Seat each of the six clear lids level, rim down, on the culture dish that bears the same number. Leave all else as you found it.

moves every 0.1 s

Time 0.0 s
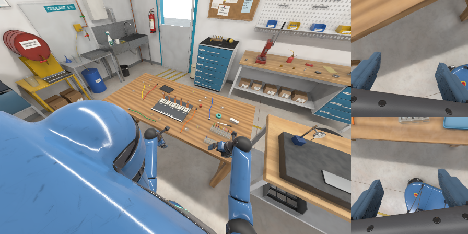C547 R565670338482593533594526477094e559645246 L478688368519590540547527416094e469655267 E542547

hold
B501500501
B503501504
R500500500 B506503508
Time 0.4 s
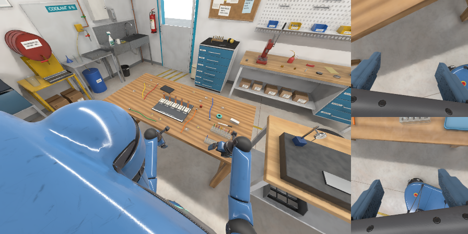C546 R565670338482593533594526477094e559645246 L478688368519590540547527416094e469655267 E542547

B509505512
B512506516
B515507520
B518509524
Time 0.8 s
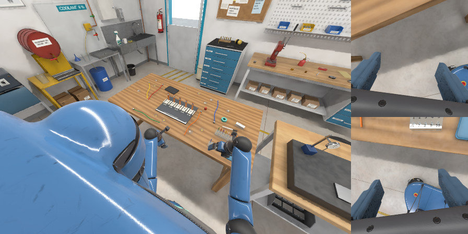C546 R565670338482593533594526477094e559645246 L478688368519590540547527416094e469655267 E542547

B521511527
B523512530
B525512534
B527514537
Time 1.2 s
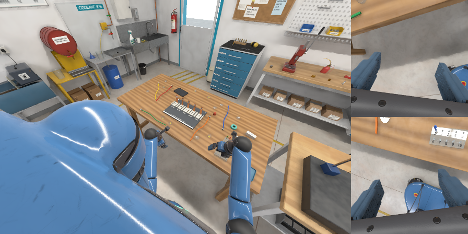C546 R565670338482593533594526477094e559645243 L478688368519590540547527416094e469655266 E542547

B529515539
B531516542
B533517545
B534518546
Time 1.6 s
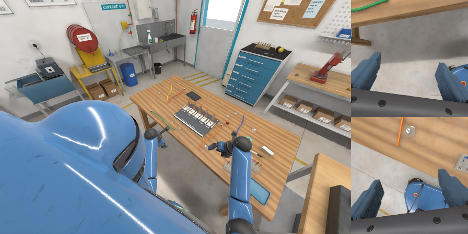C546 R565670338482593533594526477094e559645246 L478688368519590540547527416094e469655267 E542547

B536519548
B537520550
B537520551
B537520551
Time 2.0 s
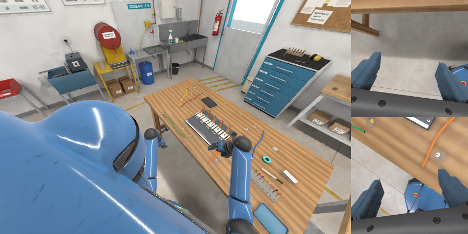C547 R565671338482593533594526477094e559645246 L477688368519590540547527416094e469655267 E542547

B538520551
B539520552
B539520552
B538520551
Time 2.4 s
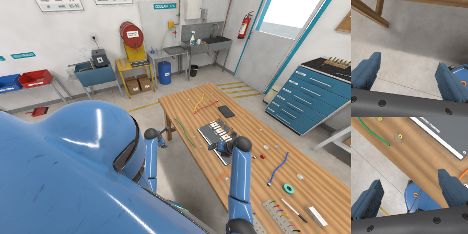C547 R565670338482593533594526477094e559645246 L478688368519590540547527416094e469655267 E542547

B537520551
B537520550
B536519548
B534518546
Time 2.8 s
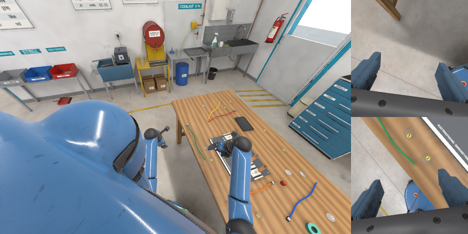C547 R565671338482593533594526477094e559645242 L478688367519590539547527416094e469655265 E542547

B533517545
B532516543
B530515540
B527514537
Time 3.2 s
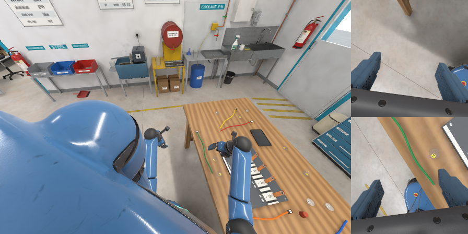C547 R565671338482593533594526477094e559645243 L478688368519590539547527416094e469655265 E542547

B525513534
B523512531
B521511528
B518509524
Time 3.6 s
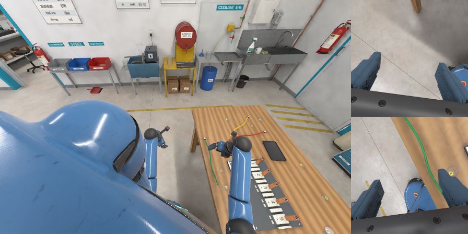C547 R565671338482593533594526477094e559645244 L478688368519590539547527416094e469655266 E542547

L500499499 B515507520
B513506517
B510505513
B507503509
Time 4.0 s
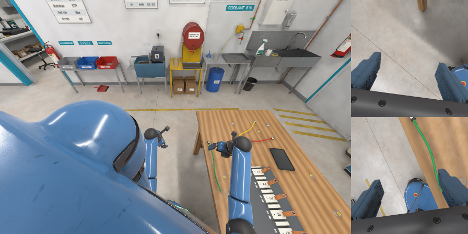C547 R565671338482593533594526477094e559645245 L478688367519590539547527416094e469655266 E542547

B503502505
hold
hold
hold
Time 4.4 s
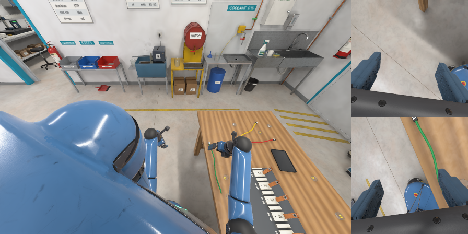C547 R565670338482593533594526477094e559645246 L478688368519590540547527416094e469655267 E542547

hold
hold
hold
hold
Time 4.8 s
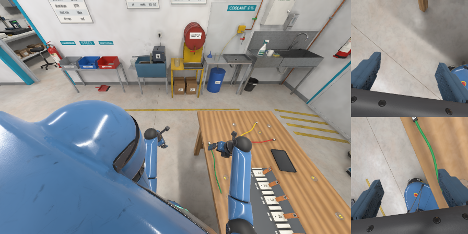C547 R565670338482593533594526477094e559645246 L478688368519590540547527416094e469655267 E542547

hold
hold
hold
R500503500 L500499500
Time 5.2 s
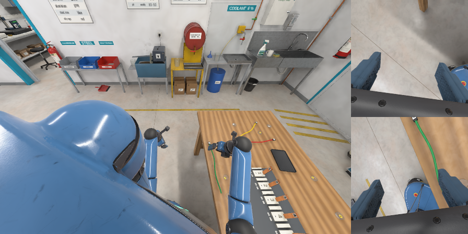C547 R565671338482593533594526477094e559645246 L478688368519590540547527416094e469655267 E542547

R500506500e500506500 Le500507502
R500509500e500511500 Le500512503
R500511500e500514501 L500499500e500514505
R500514500e500515500 Le500515506
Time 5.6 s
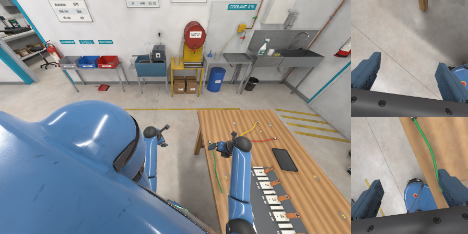C547 R565670338482593533594526477094e559644246 L478683368519590540547527416094e469654268 E542547

R500517500e500517500 Le500518507
R500518500e500519500 Le500519508
R500518500e500520500 Le500520509
R500519500e500520500 Le500521510
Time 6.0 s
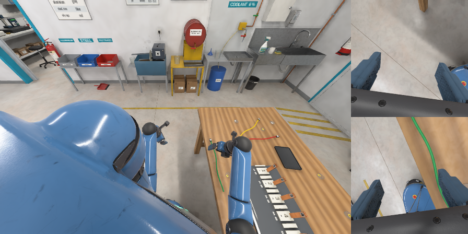C547 R565670338482593533594526477094e559644246 L478674368519590540547527416094e469654271 E542547

R500520500e500520500 Le500521511
R500519500e500520500 Le500520511
R500518500e500519500 Le500519511
R500516499e500517500 L500500500e500517511
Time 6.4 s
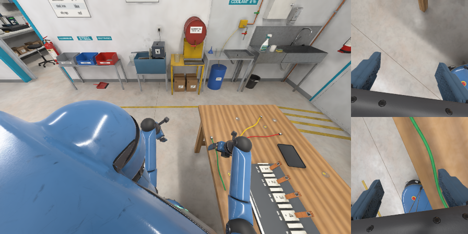C547 R565670338482593533594526477094e559644246 L478665368519590540547527416094e469654276 E542547

R500514499e500515500 Le500514510
R500512500e500512500 Le500512508
R500509500e500509500 L500501500
R500506500e500506500
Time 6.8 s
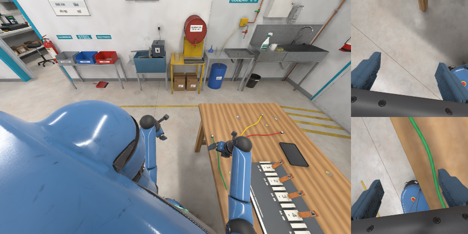C547 R565670338482593533594526477094e559644246 L478661368519590540547527416094e469655279 E542547

hold
hold
hold
hold
R500488500501501499500
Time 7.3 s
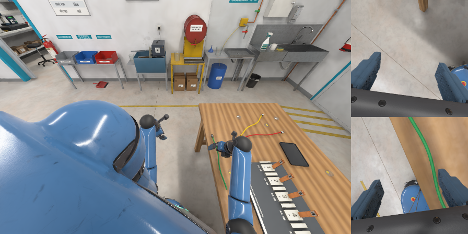C547 R565670338482593533594526477094e559645246 L478661368519590540547527416094e469655280 E542547

R500474500502501498497
R499459500503502497500
R502451498503503496494
R513457489504506495500
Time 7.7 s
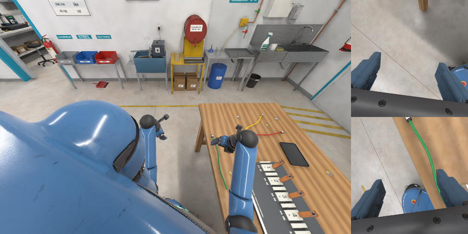C547 R566651337489592539594522474088e559643249 L478661368519590540547527416094e469655280 E542547

R525469479504509494500
R536483471503512495500
R542495466503513496496
R545500464503514495500
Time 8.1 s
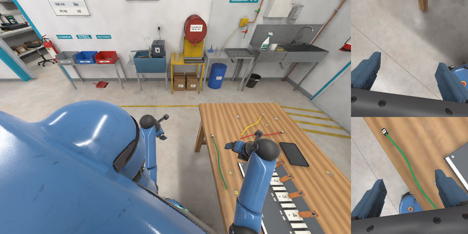C547 R580645326501590544590518461084e562646243 L478661368519590540547527416094e469655280 E542547

R545500464503515495500
R545500463502516495500
R545501463501516495496
R545501463501516495500
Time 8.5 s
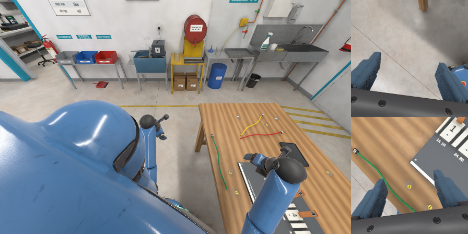C547 R602645308520587545578513439080e564650232 L478661368519590540547527416094e469655280 E542547

R545500463501517495500
R545500463501517495500
R546500462501517495495
R546500462500517495500
